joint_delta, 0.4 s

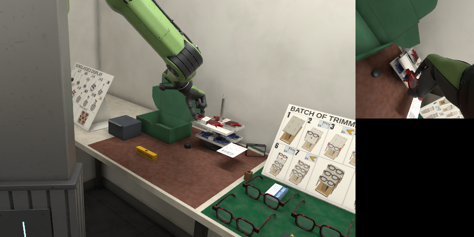R joints -17 46 92 -68 51, 328 -551 173, -30 -32 -90, 73 -68 0, 25, tips 14 18 125, 15 72 125, 7 45 62, -10 44 55. Torso joints 940. Base. Camera -821 -271 578, 93 -15 -34, -14 -99 7

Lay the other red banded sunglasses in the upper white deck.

R634483343494486485t501514497i501488497m500500500r500500500 B500500500
